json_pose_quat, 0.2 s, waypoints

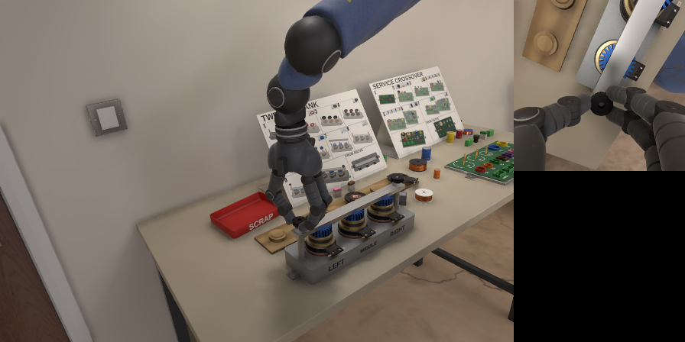R 720 154 997, -1 -1 -100, -98 -20 1, 16, tips 0 -20 175, 15 17 176, -15 19 177. Base. Camera 296 594 1382, 71 -58 -40, -66 -74 -11
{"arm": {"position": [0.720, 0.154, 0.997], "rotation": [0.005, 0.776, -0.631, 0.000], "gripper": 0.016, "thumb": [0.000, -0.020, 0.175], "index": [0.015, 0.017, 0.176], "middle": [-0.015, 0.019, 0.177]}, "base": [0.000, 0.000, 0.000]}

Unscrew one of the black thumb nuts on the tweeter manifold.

{"arm": {"position": [0.717, 0.155, 0.999], "rotation": [0.002, 0.898, -0.440, -0.001], "gripper": 0.001, "thumb": [0.000, 0.011, 0.158], "index": [0.015, -0.003, 0.166], "middle": [-0.015, -0.007, 0.165]}}
